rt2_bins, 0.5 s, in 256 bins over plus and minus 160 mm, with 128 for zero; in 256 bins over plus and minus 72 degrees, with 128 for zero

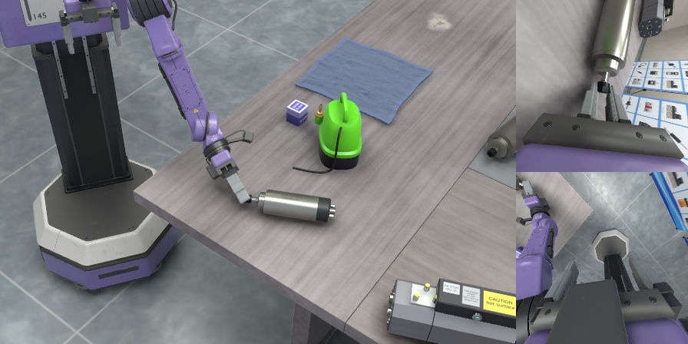R 420 50 1156, 0 0 -100, 0 -100 0, 94. L 640 335 782, 81 26 -53, 59 -26 77, 19. Camera 1751 -13 2007, -68 23 -70, 31 95 2

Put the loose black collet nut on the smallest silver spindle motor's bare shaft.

0 128 128 128 128 128 128 0 129 129 128 130 127 128 255
